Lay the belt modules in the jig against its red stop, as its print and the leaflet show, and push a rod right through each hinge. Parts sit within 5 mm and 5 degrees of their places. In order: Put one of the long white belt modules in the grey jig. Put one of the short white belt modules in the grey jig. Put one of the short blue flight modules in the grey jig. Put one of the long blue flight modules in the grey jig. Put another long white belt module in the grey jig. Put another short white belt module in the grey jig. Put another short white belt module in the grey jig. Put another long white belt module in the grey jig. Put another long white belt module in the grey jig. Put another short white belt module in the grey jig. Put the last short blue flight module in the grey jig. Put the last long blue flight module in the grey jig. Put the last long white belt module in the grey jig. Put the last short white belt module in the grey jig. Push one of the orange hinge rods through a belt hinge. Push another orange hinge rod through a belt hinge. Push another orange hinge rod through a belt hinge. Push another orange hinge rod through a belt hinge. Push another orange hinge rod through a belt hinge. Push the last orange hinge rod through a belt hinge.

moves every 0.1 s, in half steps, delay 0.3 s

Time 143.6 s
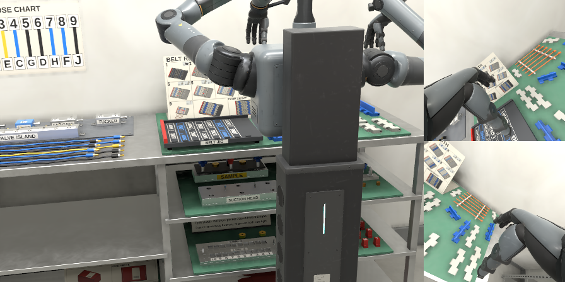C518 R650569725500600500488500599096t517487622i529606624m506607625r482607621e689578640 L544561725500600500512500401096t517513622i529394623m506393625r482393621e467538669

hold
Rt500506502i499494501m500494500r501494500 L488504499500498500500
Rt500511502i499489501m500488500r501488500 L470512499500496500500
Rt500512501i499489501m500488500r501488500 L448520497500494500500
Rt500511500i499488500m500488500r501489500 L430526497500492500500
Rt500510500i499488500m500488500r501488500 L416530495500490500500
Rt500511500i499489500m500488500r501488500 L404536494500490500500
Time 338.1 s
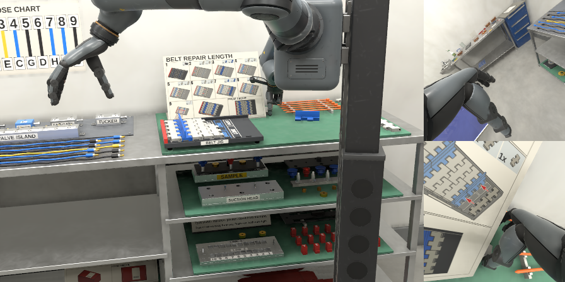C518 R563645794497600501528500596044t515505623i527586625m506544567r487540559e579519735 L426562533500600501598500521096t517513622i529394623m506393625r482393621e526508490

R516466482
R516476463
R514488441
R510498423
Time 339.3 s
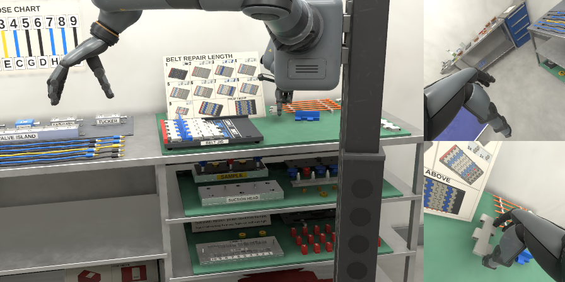C518 R569636761496600502532499595044t515505623i527587625m506544564r487542557e583504730 L426562533500600501598500521096t517513622i529394623m506393625r482393621e526508490

R490530477
R497536492t504517499m500501500r500501500
R500530498
R500518500
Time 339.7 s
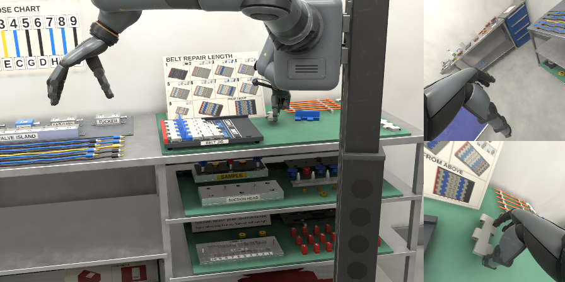C518 R564639749496600502538499593044t515505623i527587625m506544564r487542557e582507732 L426562533500600501598500521096t517513622i529394623m506393625r482393621e526508490

hold
hold
hold
hold
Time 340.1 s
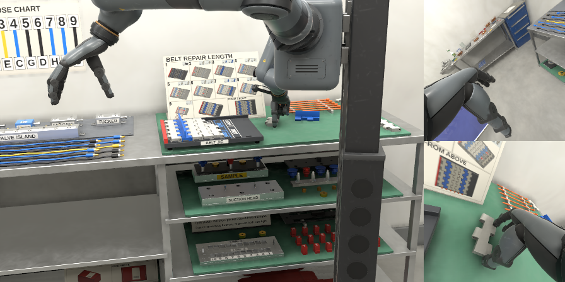C518 R563644749496600502538500593045t516505623i527587625m506545564r486543557e580513734 L426562533500600501598500521096t517513622i529394623m506393625r482393621e526508490

Rt501509500i499492500
Rt500501500i500500501
Rt500499500i500501500
Rt500498500i500501500
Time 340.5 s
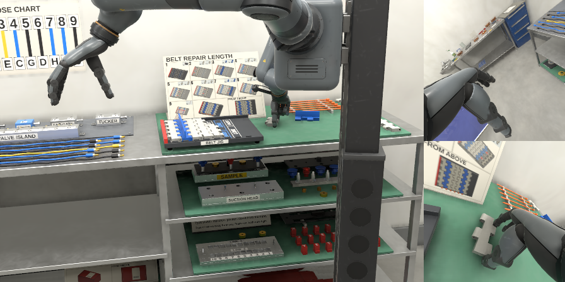C518 R564644749496600501538500593044t517505623i527587625m506545564r486543557e580513734 L426562533500600501598500521096t517513622i529394623m506393625r482393621e526508490

Rt500497500i500501500
Rt500496500i500501500
Rt500490500i501507500m500499504r500499504
Rt501487500i501508500m500500506r500498506
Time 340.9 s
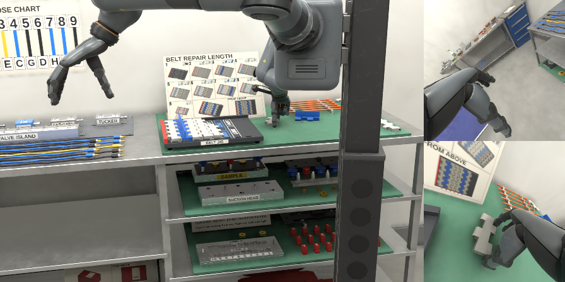C518 R564644749496600502538500593047t517504623i528590625m506545564r486543557e580513734 L426562533500600501598500521096t517513622i529394623m506393625r482393621e526508490

Rt501488500i501506500m500500506r500498507
Ri500501500m500500506r500499505
R500494502t500497499m500499505r500500504
R500484500t500506502i500496501
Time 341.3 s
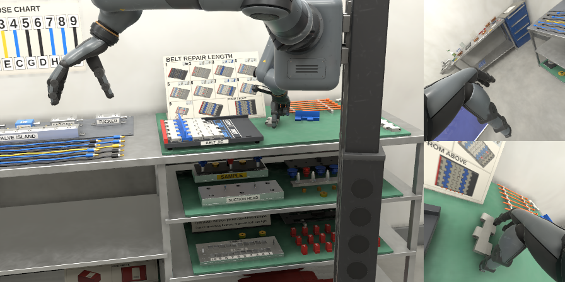C518 R563645749496600502538500593061t517494623i528598625m506544568r487541561e580513734 L426562533500600501598500521096t517513622i529394623m506393625r482393621e526508490

R500474500t499514504i499490502m500500499r500500499
R500466500t500520504i499484502m500500497r500500497
R500458500t500500499i501504499m500500502r500500501
R502450500t500496499i500503499m500500502r500500502
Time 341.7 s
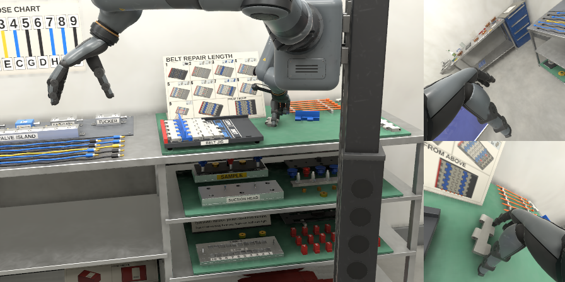C518 R563643749496600502538500593064t517490623i528597625m506544574r487540566e580512734 L426562533500600501598500521096t517513622i529394623m506393625r482393621e526508490

R502448500t500490498i501511498m500500503r500500503
R500452500t500495499
R500466500
R500486500
